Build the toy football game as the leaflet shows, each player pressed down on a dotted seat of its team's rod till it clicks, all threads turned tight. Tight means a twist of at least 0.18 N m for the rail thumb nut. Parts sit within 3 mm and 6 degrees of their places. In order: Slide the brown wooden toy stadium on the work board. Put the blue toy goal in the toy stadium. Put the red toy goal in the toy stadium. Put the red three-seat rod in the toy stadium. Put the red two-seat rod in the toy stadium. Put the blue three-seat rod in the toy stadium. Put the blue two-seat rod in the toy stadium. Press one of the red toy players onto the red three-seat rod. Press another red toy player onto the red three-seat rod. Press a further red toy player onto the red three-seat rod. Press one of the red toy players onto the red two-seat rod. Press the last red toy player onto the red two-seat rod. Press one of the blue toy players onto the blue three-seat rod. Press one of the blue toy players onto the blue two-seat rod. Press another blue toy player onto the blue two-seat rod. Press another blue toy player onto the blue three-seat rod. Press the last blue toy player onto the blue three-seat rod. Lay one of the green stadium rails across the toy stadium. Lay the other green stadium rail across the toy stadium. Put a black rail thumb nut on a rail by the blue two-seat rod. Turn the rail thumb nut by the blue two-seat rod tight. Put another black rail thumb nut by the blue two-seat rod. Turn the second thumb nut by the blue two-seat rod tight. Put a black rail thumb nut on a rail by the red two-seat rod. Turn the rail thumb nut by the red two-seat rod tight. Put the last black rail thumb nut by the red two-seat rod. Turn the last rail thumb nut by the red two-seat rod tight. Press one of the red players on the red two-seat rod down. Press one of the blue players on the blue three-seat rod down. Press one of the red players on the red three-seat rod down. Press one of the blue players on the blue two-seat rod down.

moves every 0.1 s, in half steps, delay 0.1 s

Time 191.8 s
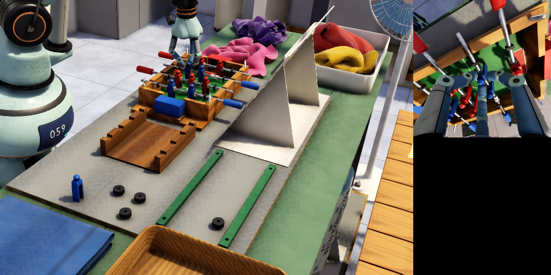C531 R493656622508600500598492519021t500482646i516510646m483509647e441531584

R495452486500506500500
R480458448500522500500
R464478407500538502500
R458490383500552502500t500500501
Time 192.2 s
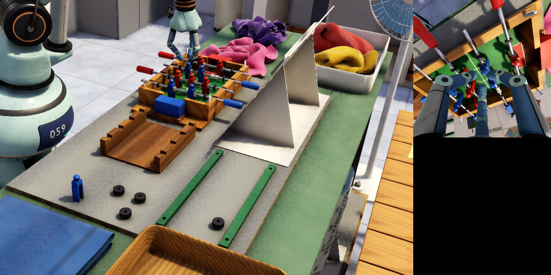C531 R490649614508600499599492508024t500480646i517510646m483510647e433525576

R455496376500562502500
R455498376500568502500
R455500376500574502500
R455500376500582504500
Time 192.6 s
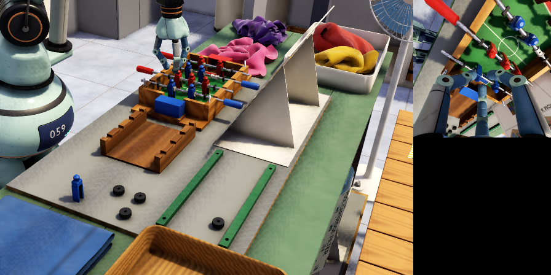C531 R482648591506600497595494468024t500480647i517510646m482510647e426521567

R455500374500588504500
R455500372500590502500
R455502374500592502500
R455502376500594502500
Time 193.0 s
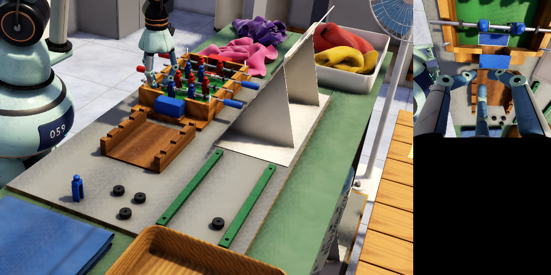C531 R472648564502600496557496418024t500480647i517510646m482510647e416517559

R455500374500596502500
R455500374500594502500
R453500372500594502500
R453500372498592502500
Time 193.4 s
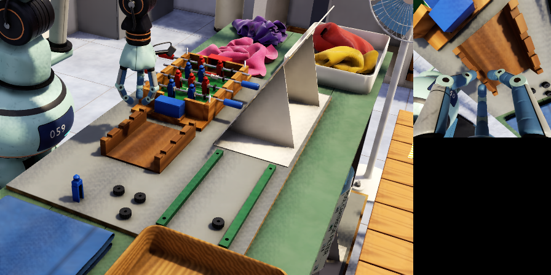C531 R462648537499600498491498400024t500480647i517510646m482510647e412516555

R455500374498590500500
R455502372498588500500
R455502374498580500500
R455502374498574502500
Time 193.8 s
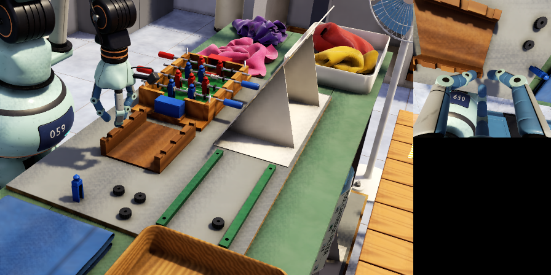C531 R452648510499600501430500428024t500480647i517510646m482510647e413518549

R455504372498570502500
R455512376498562500500
R460520389498550500500
R472532418498536502500
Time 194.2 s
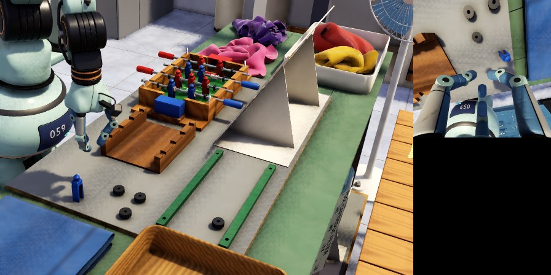C531 R442649484500600502404500472024t500480647i517510646m482510647e416522536

R482538449498522502500
R494526477498510500500
R498508494
hold
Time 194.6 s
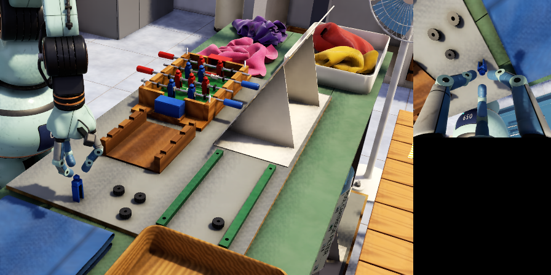C531 R438656472500600502400500491024t500480647i517510646m482510647e418527525

hold
R502512498498500500500
R502524498
R502528500498498502500
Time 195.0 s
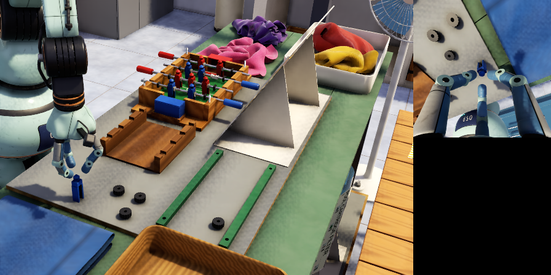C531 R438656471500600501400500491024t500480647i517510646m482510647e419527525

R502524500
R502514500
hold
hold
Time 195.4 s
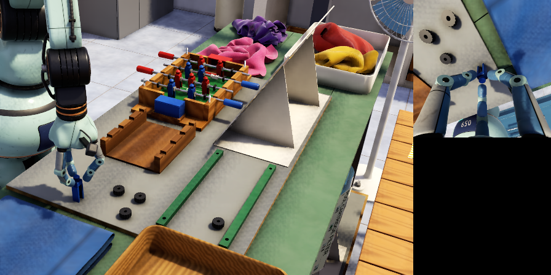C531 R438661471499600500401499490024t500480647i517510646m482510647e420529522

hold
Rt500506500i496498500m504497500
hold
Rt500506500i496498500m504497500
Rt500506500i496498500m505497500
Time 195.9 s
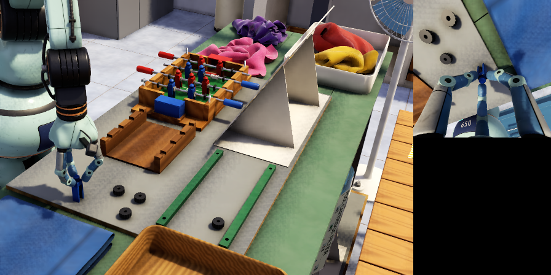C531 R438661471499600500401499490018t500484647i515508646m485509647e420529522

Rt500506500i496498500m505498500
Rt500501499i496498500m505497499
Rt500503498i499499499m503498498
Rt500508496i493496496m509495495
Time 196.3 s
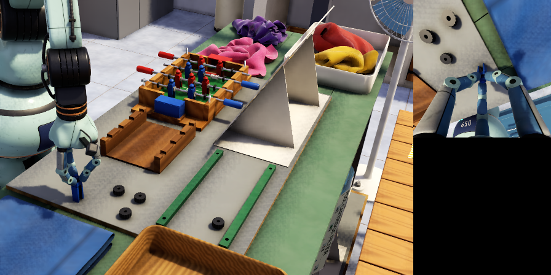C531 R438661471499600500400499490011t500487647i512507647m488507648e420529522

Rt500513494i487493492m514492492
Rt500515493i484491490m517490490
Ri484491490m517489489
Rt500513493
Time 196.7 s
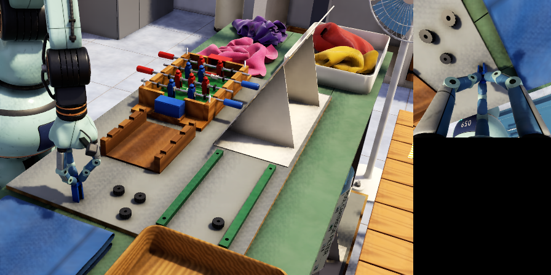C531 R438661471499600500401499490009t500490646i511507646m488507647e420529522

hold
hold
R500478500500498498500
R500452502500494500500
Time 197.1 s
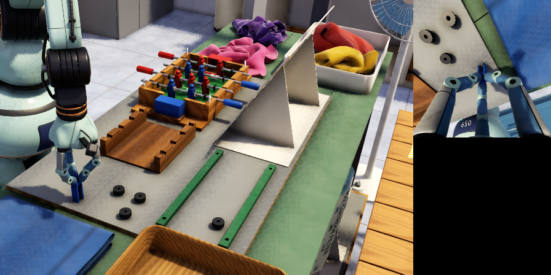C531 R438661472499600500401499490008t500490646i511507646m488507647e420529523

R507424513500482500500
R516408529500468500500
R534416561500456500500
R548436590500446502500
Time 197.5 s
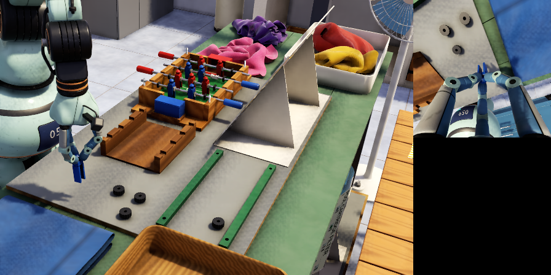C531 R440646474500600499403499477008t500490646i511507646m488507647e416523533

R556460608502438502500
R562478615502434502500
R564490617502428500500
R564498617502424500500
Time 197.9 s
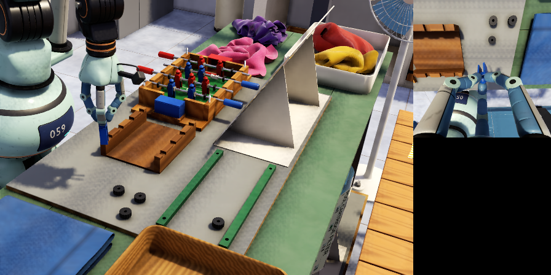C531 R451636496498600498422498437008t500490646i511507646m488507647e411517549

R564502617502422500500
R566502621504418500500
R564502619504416500500
R564502617502414500500
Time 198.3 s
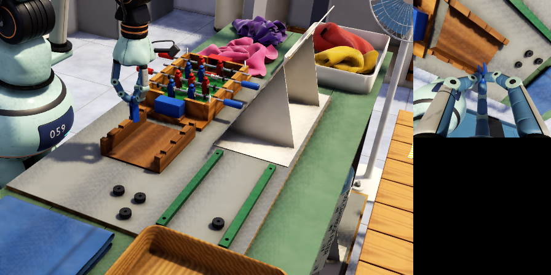C531 R465636521498600497470497405008t500490646i511507646m488507647e409516555

R564502617502414500500
R564502619502414500500t500512494m518489489
R566502621502414500500
R566500619502416500500
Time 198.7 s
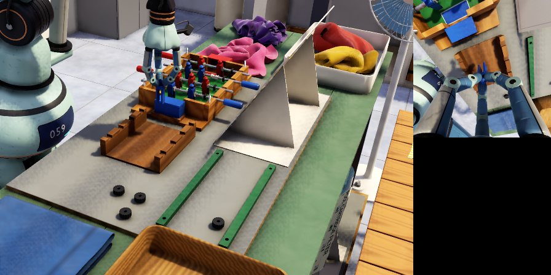C531 R479636547499600496534497406008t500490646i511507646m488507647e413517557

R564502617502418500500
R564502619502420500500
R564502621502424498500
R564502619502430498500
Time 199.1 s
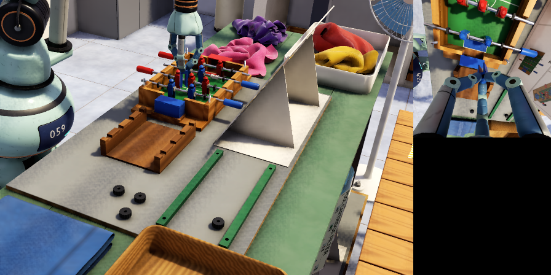C531 R493636572500600496582497443008t500490646i511507646m488507647e424520561

R564504617502434498500
R566506619502438500500m519489488
R564510615502446500500
R557518604502454498500
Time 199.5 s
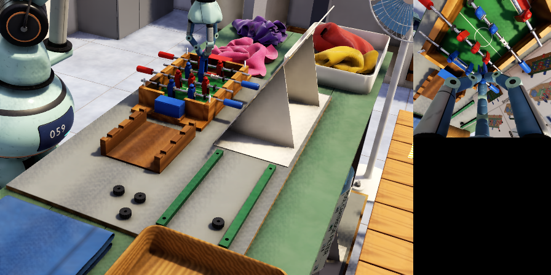C531 R506636597502600496599497489008t500490646i511507646m488507647e437526571

R535536567502468498500
R514548527500482498500
R504534504
hold
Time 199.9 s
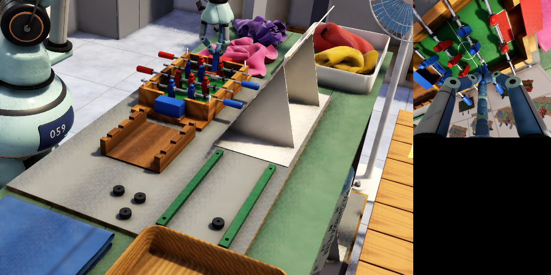C531 R514643612503600497599497513008t500490646i511507646m488507647e446534580

hold
R500500500502500500500
hold
hold
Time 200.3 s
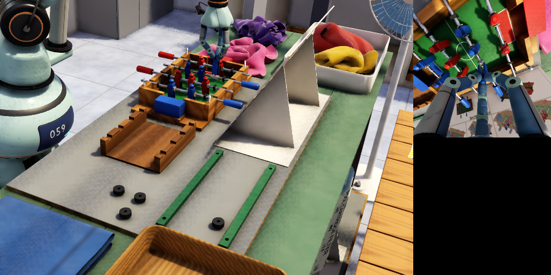C531 R514644612504600498599497514008t500490646i511507646m488507647e447535580

R500502502498496500500
R502506502496494500500
R502514502496496500500
R500520500
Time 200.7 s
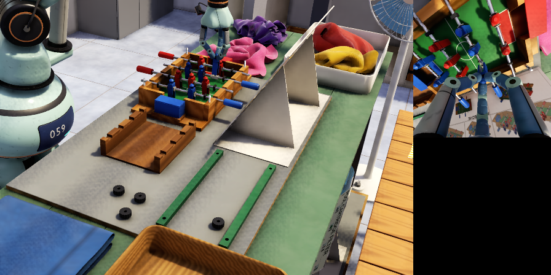C531 R514645612504600497599497517008t500490646i511507646m488507647e447535580

R500526500
R500530500
R500530500
R500528500
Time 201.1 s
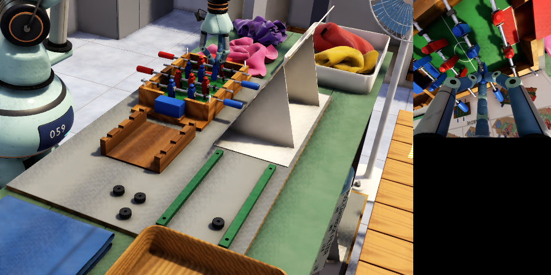C531 R515650612504600496598497517008t500490646i511507646m488507647e449537581

R500524500
R500520500
R500516500t499511494m519488487
R500514500
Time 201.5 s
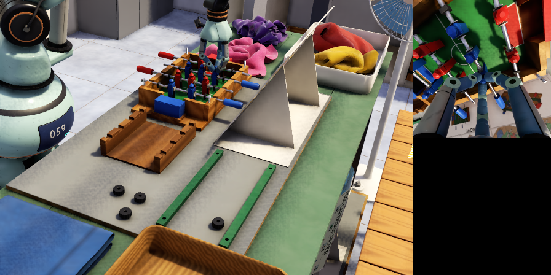C531 R514655612504600496598497517008t500490647i511507646m488507647e451539582

R500512500
R500508500
R500504500
R500500500500500500500
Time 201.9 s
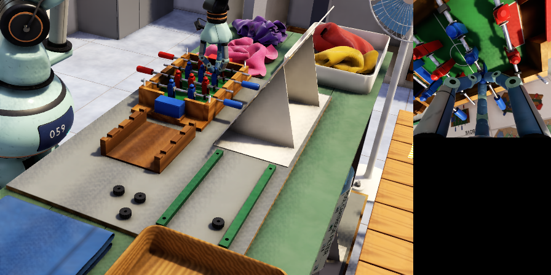C531 R515656612504600496598497517008t500490647i511506646m488507647e452540582

R500496500
R500494500
hold
hold
R500498500
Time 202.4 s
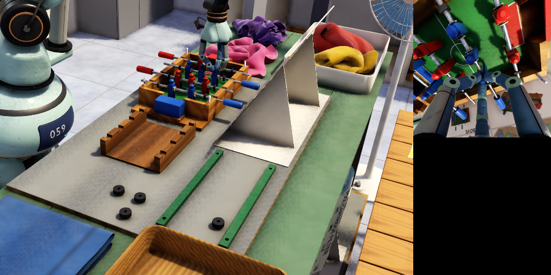C531 R514655612504600496598497517008t500490646i511506646m488507647e451539582

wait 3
R500502500500504500500
R498506500500506500500
R498506500500504500500
hold
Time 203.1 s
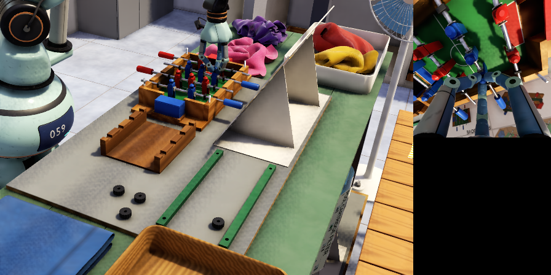C531 R514656612504600496599497515008t500490647i511506646m489507647e451539582

hold
Rt500506497i492496496m510494494
Rt500499500i499500500m500499500
Rt500498500i502501500m498501500
Rt500496500i504502500m496502500
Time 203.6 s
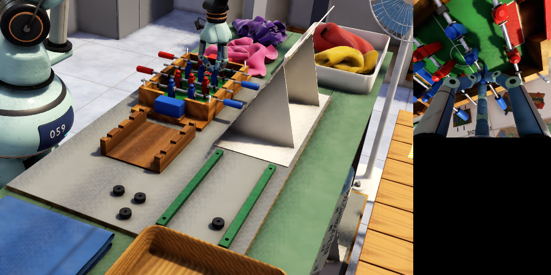C531 R514656612504600496599496514010t500489647i511507646m488507647e451539582

Rt500493500i506503500m495503500
Rt500492500i506503501m496502500
Rt500496500i502501501m499501500
hold
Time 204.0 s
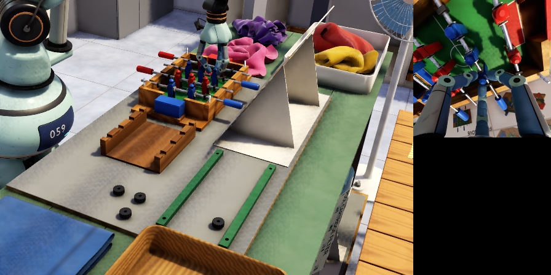C531 R514656612504600496599497514023t500481647i517510646m483510647e451539582

hold
Rm500499500
R500494500
R500484500
R500474502
R500468502
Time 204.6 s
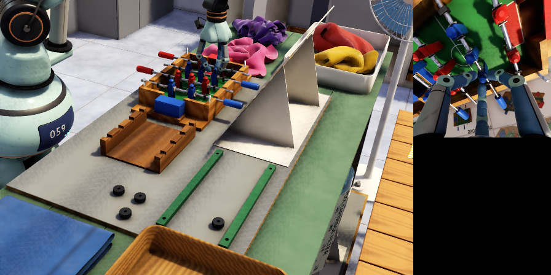C531 R514655612504600496599497514022t500481647i516509647m483509647e451539582

R500468500
R500472500
R500482500
R500492500
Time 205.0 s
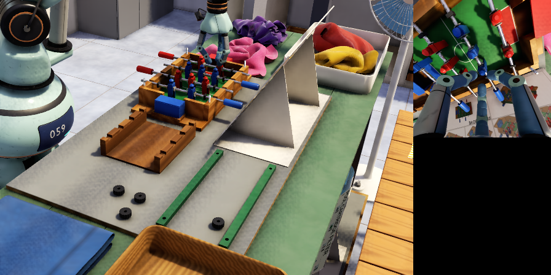C531 R514648612504600496599496514022t500481647i516509647m483509647e448536581

hold
hold
R496492474500502500500t500494500i505503500m495503500
R492484443500504500500t500488500i510506500m490506500
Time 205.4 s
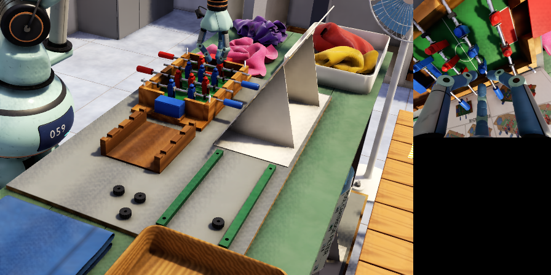C531 R514647612504600496599497514022t500481647i516509647m483509647e448536581

R490486411500506500500
R488492391500508502500t500494500
R485496379500510502500
R485498375500512502500
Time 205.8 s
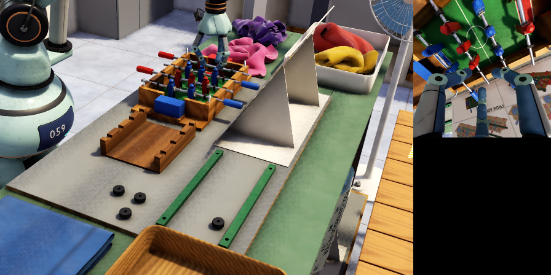C531 R512645595504600496599497510044t500470647i525515647m474515647e444531572

R485498377500514502500
R485500377500514502500
R487500375500514502500
R489500377500514500500
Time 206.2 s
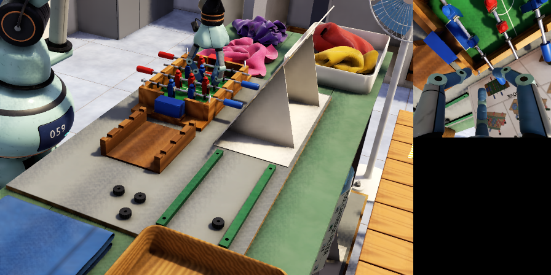C531 R509644568502600497600498500045t500470647i526515647m473515647e439528562

R493500375500516500500
R497500373500516502500
R505500374498516502500
R511500376498516502500
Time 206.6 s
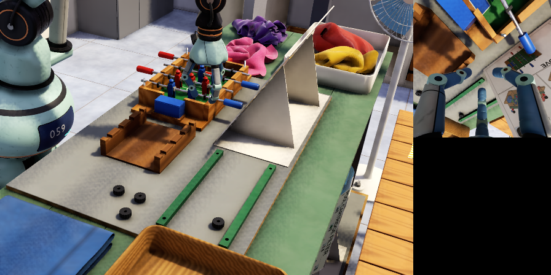C531 R507644541501600498599498489045t500470647i526515647m473515647e438528552

R519500379500516502500
R527500380500516502500
R539500380500514500500
R548502385500514500500
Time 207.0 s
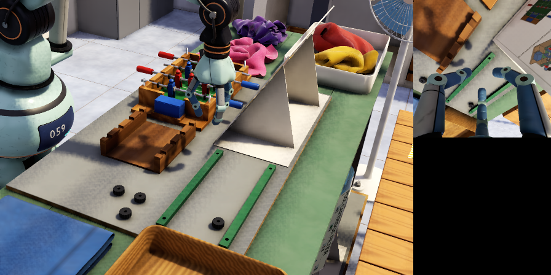C531 R511644514500600499597500477045t500470647i526515647m473515647e443534542

R558504392498514500500
R567510397498514500500
R569526403500512500500
R564548410500512500500
